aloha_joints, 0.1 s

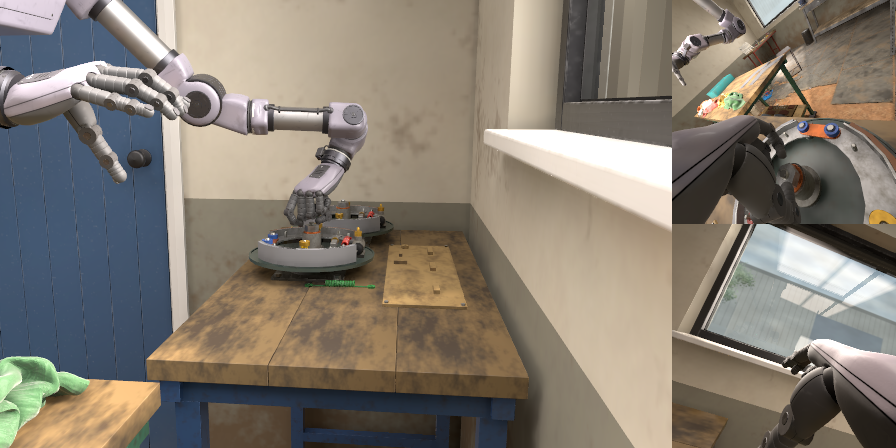R joints -37 8 140 6 -20 19, 381 -256 310, 70 26 -67, 71 -17 68, 96, tips 15 -12 123, 26 105 124, 5 106 125, -16 106 122, -40 102 103. L joints 35 14 51 37 -114 -133, 474 346 93, 1 1 -100, 63 78 1, 18, tips 15 -23 108, 23 -69 108, 5 -43 74, -11 -40 65, -27 -37 59. Torso joints 617. Base. Camera 670 -926 346, -11 98 -19, 99 11 0
[0.618, 0.250, 0.895, 0.654, -1.990, -2.319, 0.18, 0.015, -0.023, 0.108, 0.023, -0.069, 0.108, 0.005, -0.043, 0.074, -0.011, -0.040, 0.065, -0.027, -0.037, 0.059, -0.649, 0.144, 2.450, 0.101, -0.346, 0.328, 1.00, 0.015, -0.012, 0.123, 0.026, 0.105, 0.124, 0.005, 0.106, 0.125, -0.016, 0.106, 0.122, -0.040, 0.102, 0.103, 0.617, 0.000, 0.000, 0.000]

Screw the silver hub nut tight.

[0.567, 0.284, 1.007, 0.772, -1.963, -2.115, 0.00, 0.016, -0.033, 0.105, 0.022, -0.061, 0.104, 0.005, -0.043, 0.073, -0.011, -0.040, 0.064, -0.027, -0.037, 0.058, -0.651, 0.145, 2.450, 0.099, -0.345, 0.331, 1.00, 0.015, -0.012, 0.123, 0.026, 0.105, 0.124, 0.005, 0.106, 0.125, -0.016, 0.106, 0.122, -0.040, 0.102, 0.103, 0.618, 0.000, 0.000, 0.000]
